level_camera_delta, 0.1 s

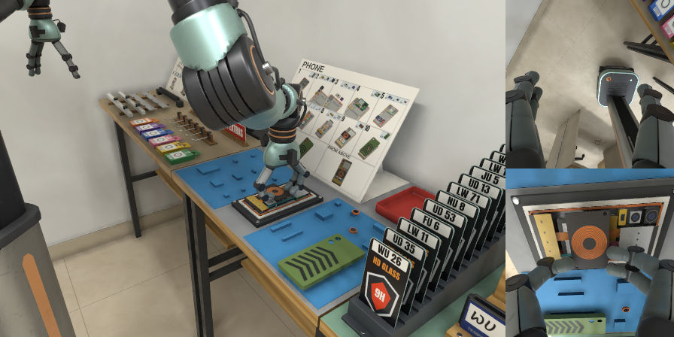R 64 467 755, 0 100 0, 84 0 55, 39, tips 0 -28 129, 12 28 131, -12 28 131. L -586 255 1109, 0 100 0, 96 0 -29, 126, tips 0 75 145, 12 -74 147, -12 -74 147. Base. Camera 1283, 0 46 89, 100 0 0

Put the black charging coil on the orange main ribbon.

R500502500500500500485t500503499i500498499m500498499 L500500500 B500500500
